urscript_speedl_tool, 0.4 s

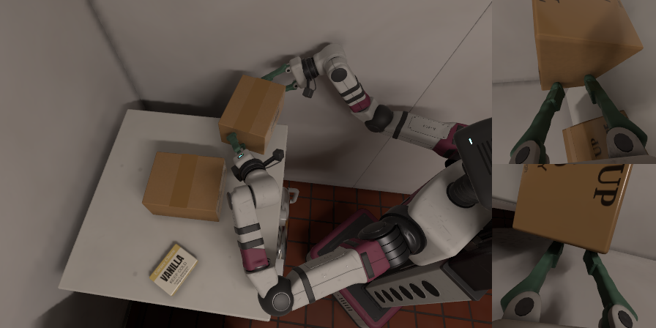R 53 741 657, -89 44 -9, -45 -87 18, 36. L -45 741 446, -34 37 87, 47 87 -18, 36. Camera 1700, -2 89 46, 100 3 0

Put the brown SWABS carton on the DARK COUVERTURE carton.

speedl(in_tool([0.027, 0.118, -0.059, 0.00, 0.00, 0.00]), a=5) # right
rq_move(164) # right
speedl(in_tool([0.045, -0.117, -0.050, 0.01, 0.09, 0.00]), a=5) # left
rq_move(164) # left
